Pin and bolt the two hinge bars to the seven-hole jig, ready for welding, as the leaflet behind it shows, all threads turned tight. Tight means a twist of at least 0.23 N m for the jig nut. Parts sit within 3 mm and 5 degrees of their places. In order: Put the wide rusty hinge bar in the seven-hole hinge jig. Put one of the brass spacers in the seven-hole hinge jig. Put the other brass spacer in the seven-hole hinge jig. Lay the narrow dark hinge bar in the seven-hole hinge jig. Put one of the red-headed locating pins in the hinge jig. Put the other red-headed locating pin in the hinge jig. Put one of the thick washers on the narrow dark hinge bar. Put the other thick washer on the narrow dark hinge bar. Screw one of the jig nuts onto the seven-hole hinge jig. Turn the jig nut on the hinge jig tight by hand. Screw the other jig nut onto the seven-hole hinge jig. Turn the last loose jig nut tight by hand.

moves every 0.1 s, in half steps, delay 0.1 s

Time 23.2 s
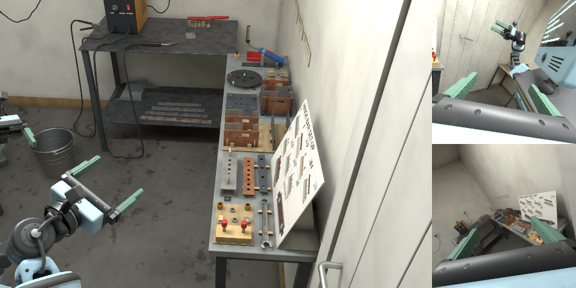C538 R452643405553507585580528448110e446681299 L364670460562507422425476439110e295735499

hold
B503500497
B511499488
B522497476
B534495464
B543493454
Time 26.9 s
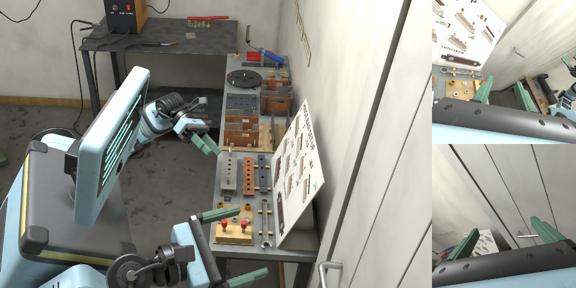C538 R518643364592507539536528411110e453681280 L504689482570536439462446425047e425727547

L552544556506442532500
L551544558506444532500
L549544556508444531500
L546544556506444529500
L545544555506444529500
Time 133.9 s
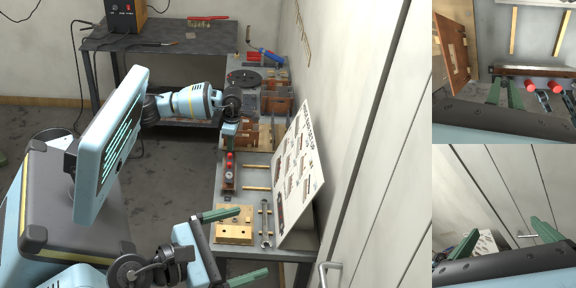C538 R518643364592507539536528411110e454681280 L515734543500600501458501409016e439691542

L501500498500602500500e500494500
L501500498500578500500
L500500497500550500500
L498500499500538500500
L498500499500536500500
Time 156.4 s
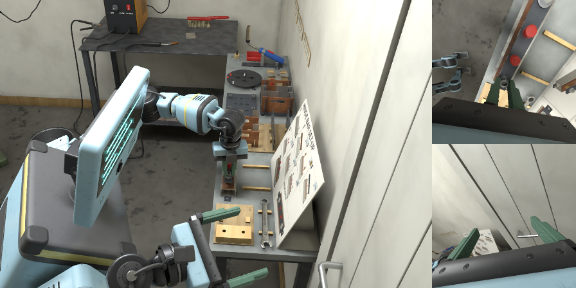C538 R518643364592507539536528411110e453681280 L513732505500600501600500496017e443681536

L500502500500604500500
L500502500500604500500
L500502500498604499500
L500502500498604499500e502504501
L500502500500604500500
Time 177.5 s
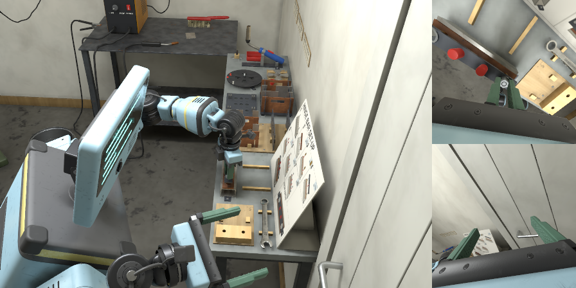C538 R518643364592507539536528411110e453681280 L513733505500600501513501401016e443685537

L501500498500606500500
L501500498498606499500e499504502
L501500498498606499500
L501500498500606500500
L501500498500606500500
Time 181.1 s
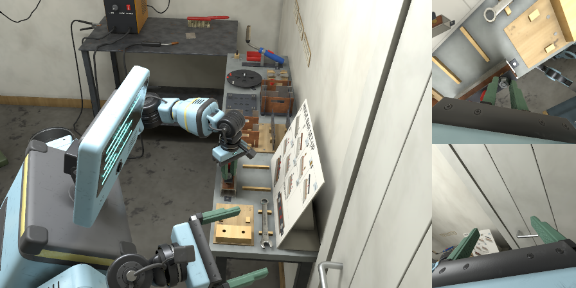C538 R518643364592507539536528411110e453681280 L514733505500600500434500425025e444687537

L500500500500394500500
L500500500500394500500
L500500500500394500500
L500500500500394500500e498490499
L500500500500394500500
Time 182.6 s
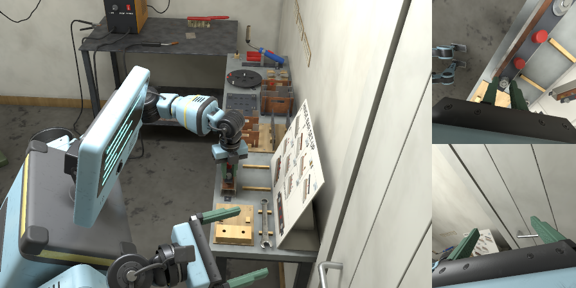C538 R518643364592507539536528411110e453681280 L513733505500600501595499530025e443682537

hold
L500500500500502500500
hold
hold
hold
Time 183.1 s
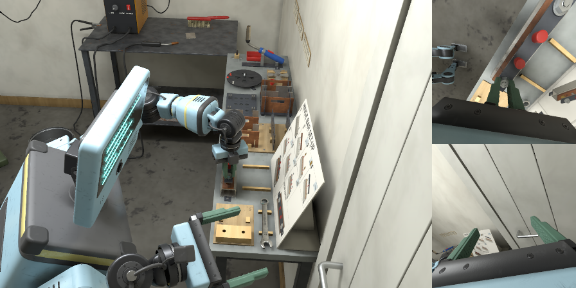C538 R518643364592507539536528411110e453681280 L513733505500600500595500530016e443682537

L500500500500546500500
L500500500500592500500
L500500500500608500500e497506503
L500500500498610499500
L500500500498610499500
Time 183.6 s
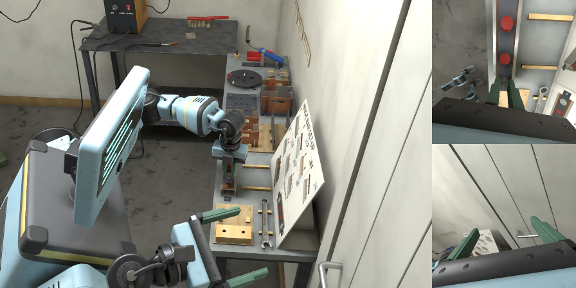C538 R518642364592507539536528411110e453681280 L513733505500600500590500456016e443684537

L500500500500610500500
L500500500498610499500e499502502
L500500500498610499500
L500500500500610497500
L501500498498610499500
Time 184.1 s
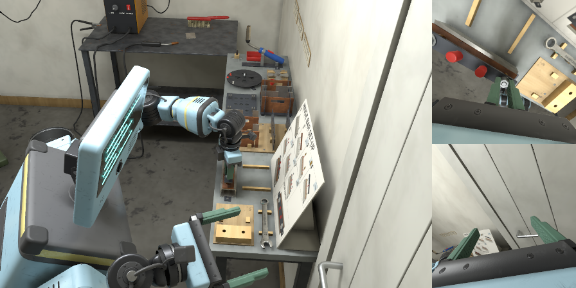C538 R518643364592507539536528411110e453681280 L513733505500600501507501400016e443686537

L501500498500610500500
L501500498500606500500
L501500498498588499500e499502502
L501500498498570499500
L501500498500562500500
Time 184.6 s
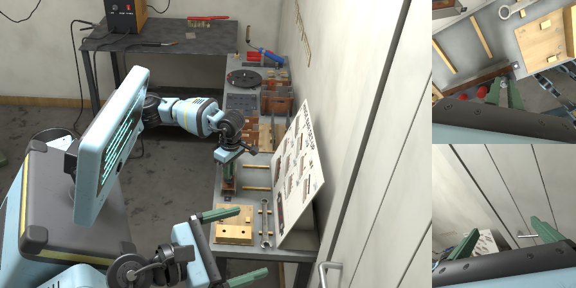C538 R518642364592507539536528411110e453681280 L513733505500600501428500431016e443687537

L501500498500560500500
L501500498498560499500
L501500498498560499500
L501500498500560500500
L501500498500560500500
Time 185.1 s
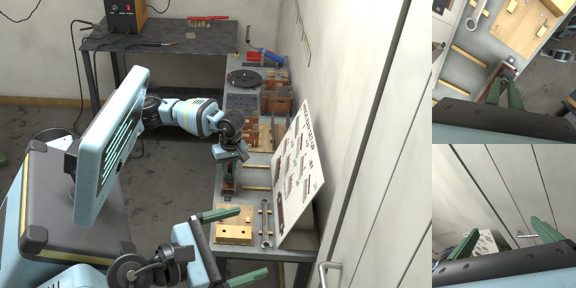C538 R518643364592507539536528411110e453681280 L513733505500600501402500481016e444689537

L501500498500560500500e498498499
L501500498500558500500
L500500497500558500500
L500500497500560500500
L500500497500560500500
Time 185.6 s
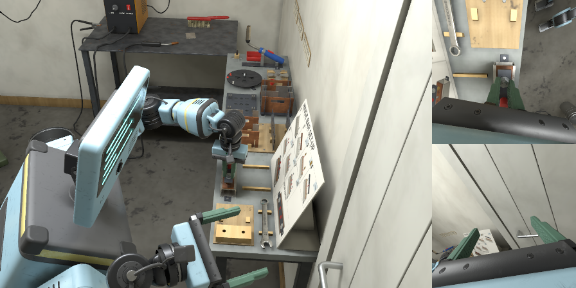C538 R518643364592507539536528411110e453681280 L513733505500600501407500537016e444689538

L498500499500560500500
L498500499500560500500
L498500499500558500500
L498500499500544500500
L500500500500496500500
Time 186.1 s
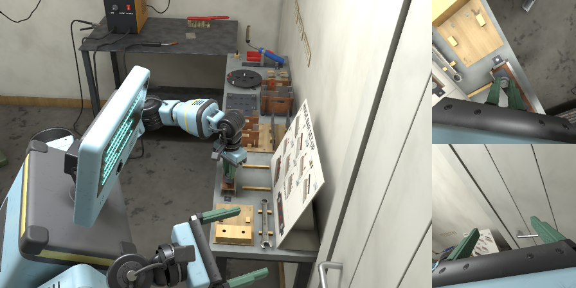C538 R518643364592507539536528411110e453681280 L514733505500600501437500577016e444690538

hold
hold
hold
hold
L500500500500518500500
L500500500500536500500
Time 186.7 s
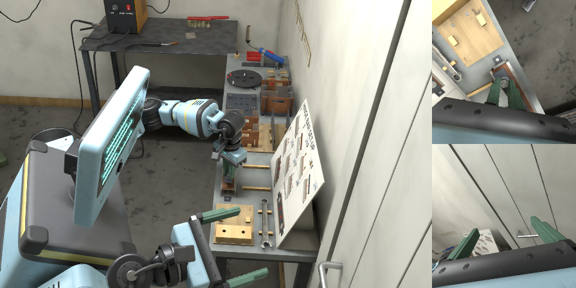C538 R518643364592507539536528411110e453681280 L514733505500600501432500573016e444691538

L500500500500530500500
hold
hold
L500500500500502500510
L500496500500500500500
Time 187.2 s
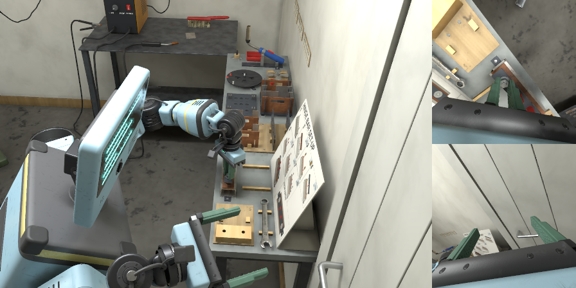C538 R518643364592507539536528411110e453681280 L514733505500600501444500583016e444691538

L500478500
L494458500499498502500
L475440504495486506500
L451428513489472509500e466460518
L430428519484460512500e448454529
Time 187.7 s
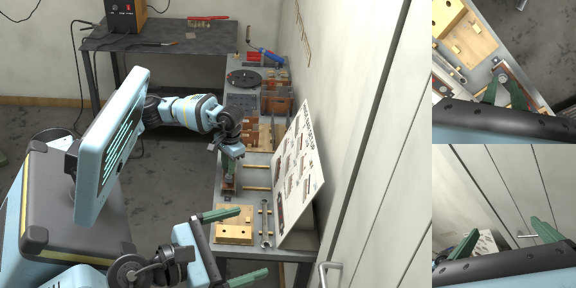C538 R519643364592507539536528411110e453681280 L510723506498600498438500578026e441685539

L416432520480452517500e440470535
L415436518479450518500e440484535
L422440519480452517500e440488532
L436452516484462515500
L454466510488474511500
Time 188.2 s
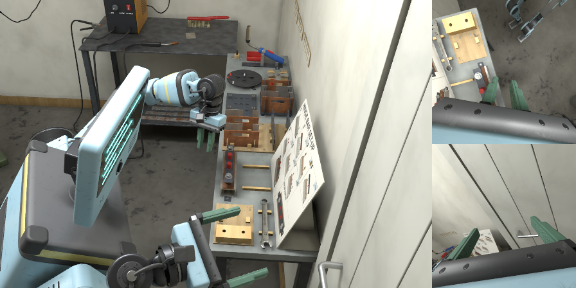C538 R518642364592507539536528411110e453681280 L489705511489597477410501544026e425679548

L478482504493486505500
L493494502
hold
hold
hold
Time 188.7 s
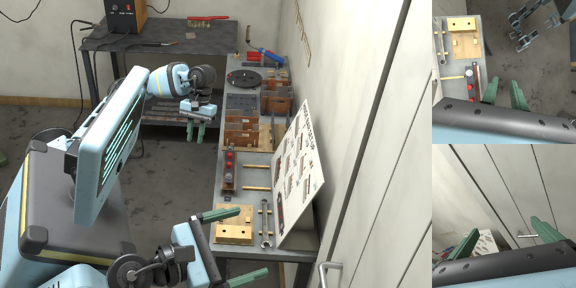C538 R518643364592507539536528411110e453681280 L484702512489595472407499536026e422679549

hold
hold
hold
hold
hold
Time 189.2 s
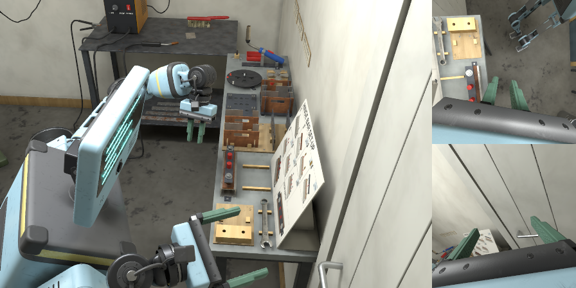C538 R518643364592507539536528411110e453681280 L484702512488595472407499536026e422679549

done
